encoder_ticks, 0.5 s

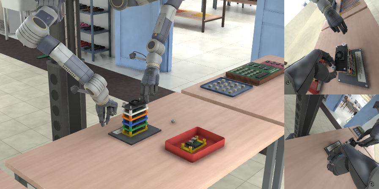R joints 45 82 -131 79 -42 53 67, 386 -190 918, 0 0 -100, -46 89 0, 9, tips 15 34 124, 25 58 126, 6 58 125, -10 43 56, -22 42 51. L joints 20 100 -146 104 -13 -13 117, 406 49 964, 0 0 -100, -51 86 0, 21, tips 15 -28 124, 23 -65 125, 6 -65 125, -10 -40 66, -21 -39 59. Torso joints 734. Base. Camera 1613 -1261 1686, -64 68 -37, 72 69 1
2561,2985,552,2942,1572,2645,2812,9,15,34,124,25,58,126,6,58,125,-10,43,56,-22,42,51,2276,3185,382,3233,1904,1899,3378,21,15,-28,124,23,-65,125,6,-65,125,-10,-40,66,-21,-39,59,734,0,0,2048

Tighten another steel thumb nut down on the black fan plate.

2561,2988,553,2945,1573,2646,2813,0,17,45,121,23,52,123,6,51,122,-10,43,56,-21,42,51,2255,3159,410,3293,2136,1677,3341,21,15,-28,124,23,-64,125,6,-65,125,-10,-40,66,-21,-39,59,732,0,0,2048
